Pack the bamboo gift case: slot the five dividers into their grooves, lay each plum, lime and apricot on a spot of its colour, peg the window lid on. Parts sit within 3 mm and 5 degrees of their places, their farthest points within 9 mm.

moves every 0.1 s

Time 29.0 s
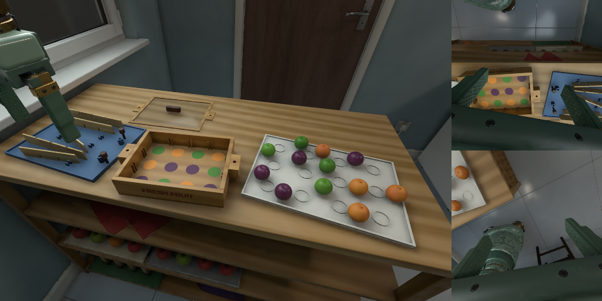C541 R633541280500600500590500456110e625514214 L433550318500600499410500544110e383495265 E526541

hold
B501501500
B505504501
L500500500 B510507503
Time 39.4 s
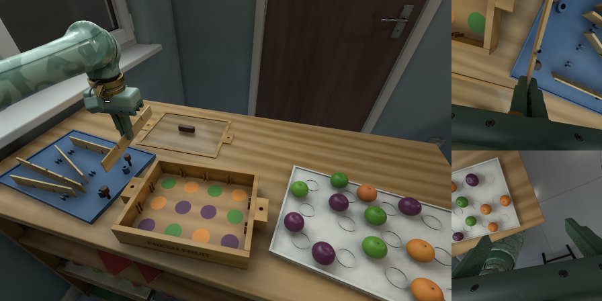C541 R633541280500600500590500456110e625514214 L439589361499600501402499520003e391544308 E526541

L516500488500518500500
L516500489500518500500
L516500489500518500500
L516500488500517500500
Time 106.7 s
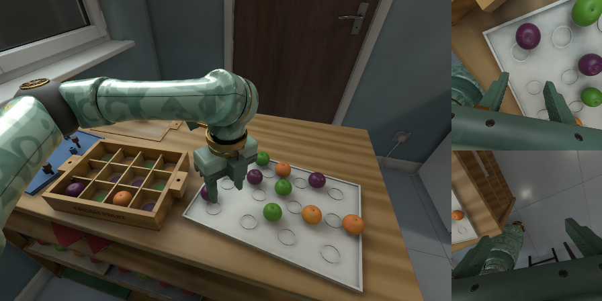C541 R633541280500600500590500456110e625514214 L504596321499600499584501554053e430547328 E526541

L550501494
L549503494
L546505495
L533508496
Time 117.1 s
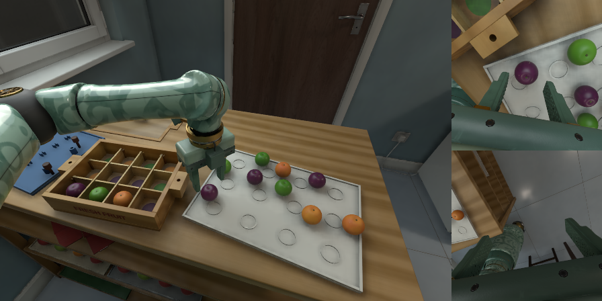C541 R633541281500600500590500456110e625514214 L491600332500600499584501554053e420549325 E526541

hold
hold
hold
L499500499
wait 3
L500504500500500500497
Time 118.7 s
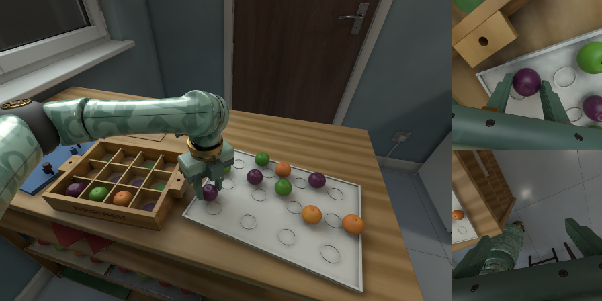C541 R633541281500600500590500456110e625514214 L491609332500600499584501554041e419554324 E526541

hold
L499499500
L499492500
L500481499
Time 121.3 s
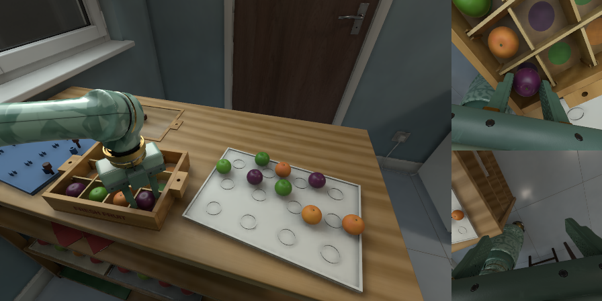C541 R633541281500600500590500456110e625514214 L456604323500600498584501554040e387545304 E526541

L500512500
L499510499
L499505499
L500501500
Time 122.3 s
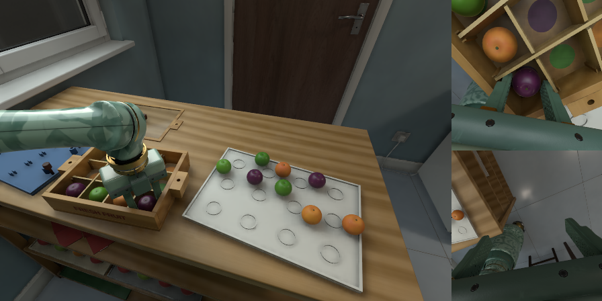C541 R633541281500600500590500456110e625514214 L456608323500600499584501554044e387547304 E526541

hold
hold
L499492499
L500483500
L504470501
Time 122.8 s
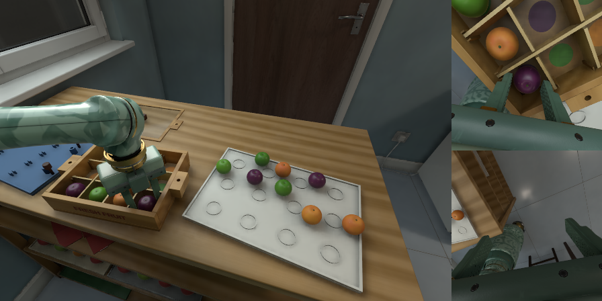C541 R633541281500600500590500456110e625514214 L456604323500600499584500554044e387546304 E526541

L511462502500500500509
L526472504
L541488507e536497533
L550498508
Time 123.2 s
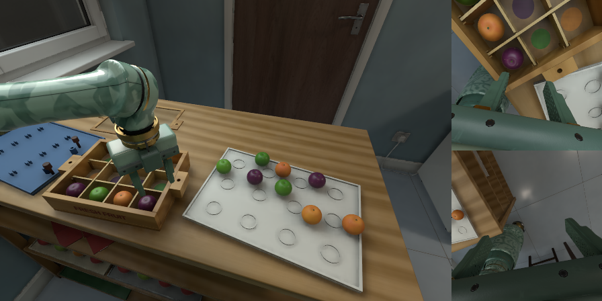C541 R633541280500600500590500456110e625514214 L467593325500600499584501554053e396543313 E526541

L551501508
L550502508
L551503508
L551503508
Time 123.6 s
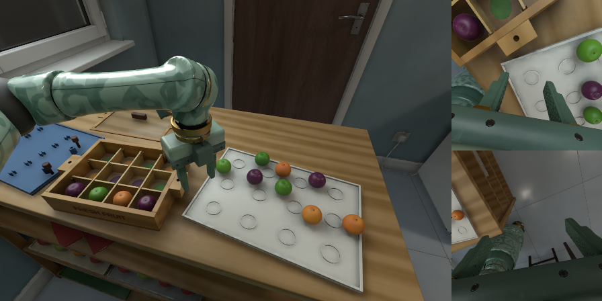C541 R633541280500600500590500456110e625514214 L489594329499600499584501554053e417544325 E526541

L551503508
L550503508
L551503507
L551502507
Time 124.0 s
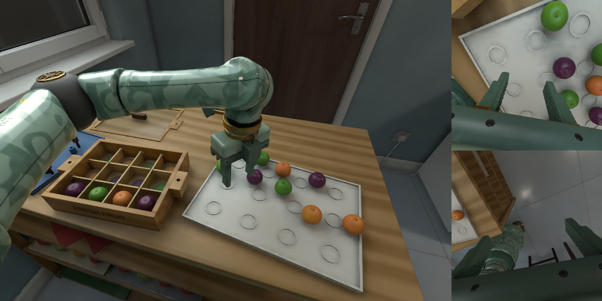C541 R633541280500600500590500456110e625514214 L511595332499600499584501554053e439544329 E526541

L550503508
L549505508
L545507507
L532508505
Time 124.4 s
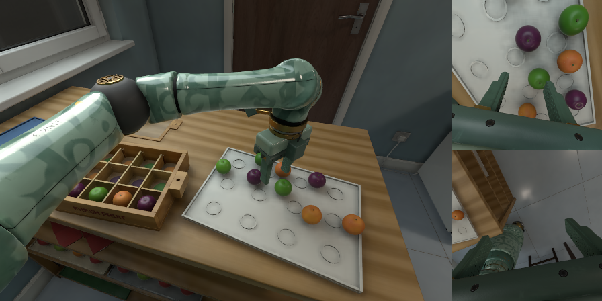C541 R633541280500600500590500456110e625514213 L532597335499600499584502554053e461546328 E526541

L518509503
L507507502
hold
L500500500500500499500
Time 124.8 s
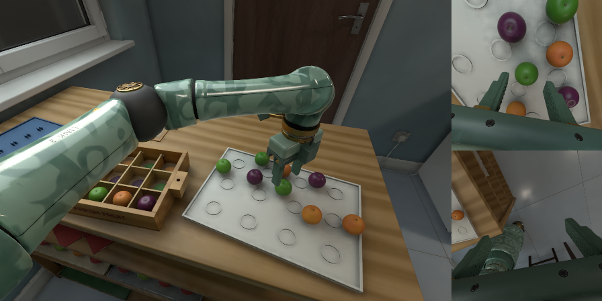C541 R633541280500600500590500456110e625514213 L537600336499600500584501554053e465548327 E526541

L500499499
hold
hold
L500504500500500500497
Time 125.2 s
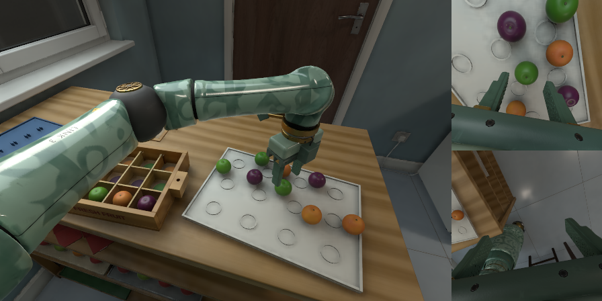C541 R633541280500600500590500456110e625514214 L537600336500600499584500554053e465548327 E526541

L500509499500500500496
L499513499500500500497
L499515499
L500514499500500500497
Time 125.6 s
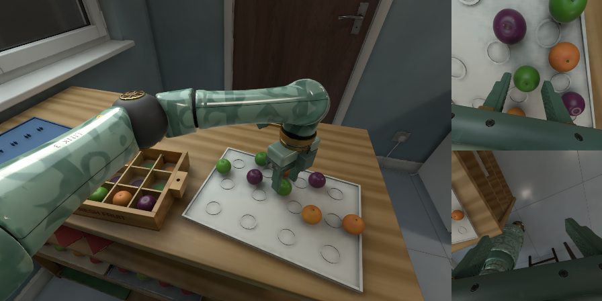C541 R633541280500600500590500456110e625514213 L537606336500600499584501554043e465551326 E526541

L500511499
L499506499500500500497
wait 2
L500500500
L500500500500500500497
L500500500500500500509
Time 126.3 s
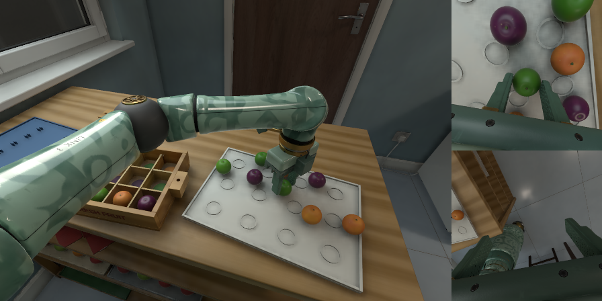C541 R633541280500600500590500456110e625514214 L537609336500600499584501554041e465553326 E526541

L500500500500500500509
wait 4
L499492499
L499482499
L499468500
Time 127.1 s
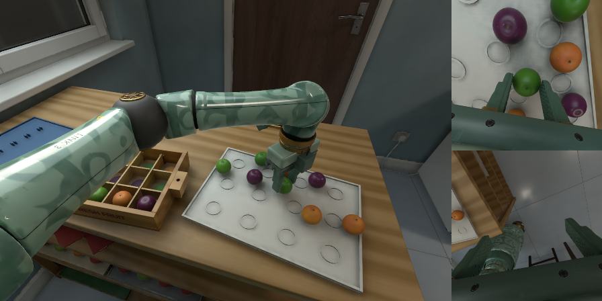C541 R633541280500600500590500456110e625514213 L537605336500600499584501554041e465551326 E526541

L496458500
L483458500
L468467501
L457482501
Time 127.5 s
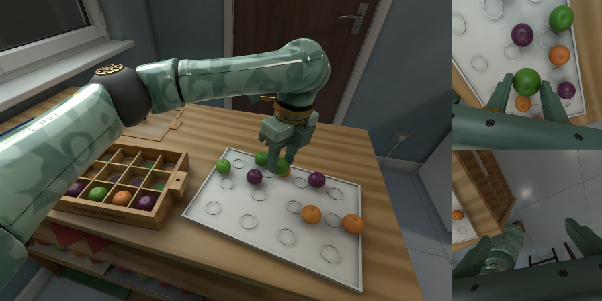C541 R633541280500600500590501456110e625514214 L530589336500600500584500554041e458541329 E526541

L450495501
L448501501
L447502501
L447502501
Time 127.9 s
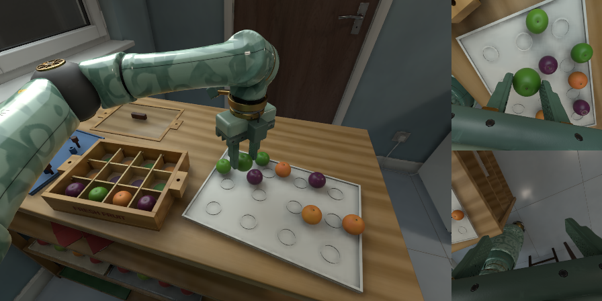C541 R633541280500600500590501456110e625514213 L508587337500600499584500554041e436540329 E526541

L447503501
L447503501500500501500
L447502501
L448502500
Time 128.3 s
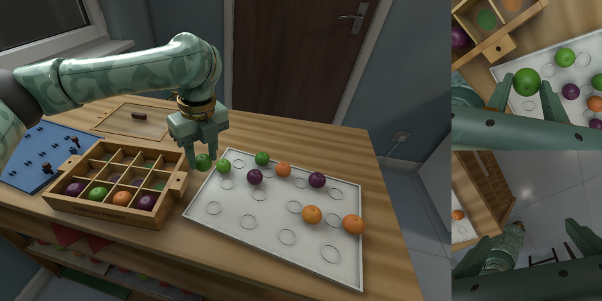C541 R633541280500600500590501456110e625514213 L486588338500600500584500554041e415541324 E526541

L448503500
L449505501
L453507501
L467510501
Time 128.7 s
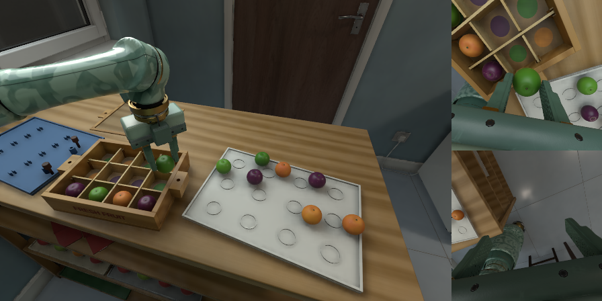C541 R633541280500600500590501456110e625514214 L464590338500600499584500554041e397543313 E526541

L482511500
L492507500
hold
hold
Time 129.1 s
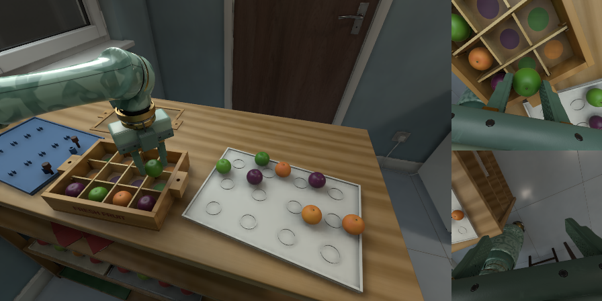C541 R633541280500600500590500456110e625514214 L459593338499600499584501554041e393544310 E526541

hold
L500507499
L500515499
L500519499
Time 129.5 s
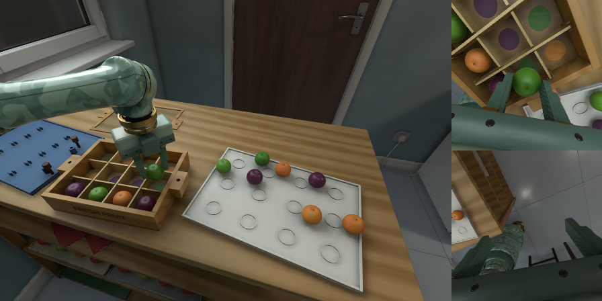C541 R633541280500600500590500456110e625514214 L459598338499600499584501554041e393545310 E526541

L500520500
L500518500
L500514499
L500511499
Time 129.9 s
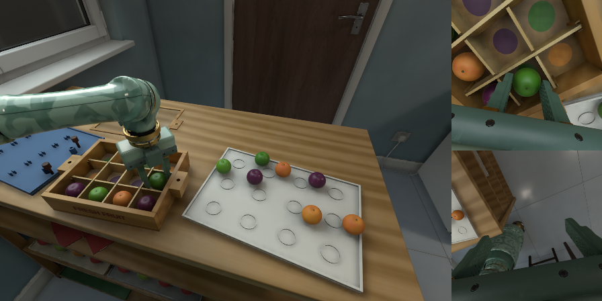C541 R633541280500600500590500456110e625514213 L459605338499600499584501554041e393547310 E526541

L500510500
L500506500
hold
hold
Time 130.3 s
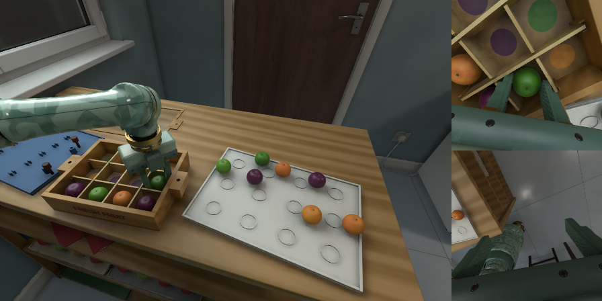C541 R633541280500600500590500456110e625514214 L460607338500600499584501554041e393548310 E526541

L500500499500500500510
L500500499500500500503
hold
hold
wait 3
